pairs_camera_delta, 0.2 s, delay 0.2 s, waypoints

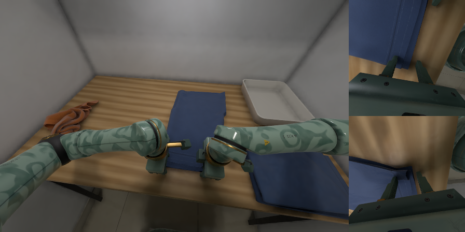R 104 179 453, -9 57 82, -13 81 -58, 50. L -34 171 462, 13 59 80, -13 81 -58, 49. Base. Head 7 47. Camera 1259, 0 -68 -74

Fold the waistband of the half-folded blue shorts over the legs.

R: position x=+0 y=+5 z=+7 rotation rx=-0.1 ry=-0.1 rz=+0.0 | L: position x=+0 y=+5 z=+5 rotation rx=+0.2 ry=+0.1 rz=+0.0 | base forward=+0 left=+0 turn_left=+0.0
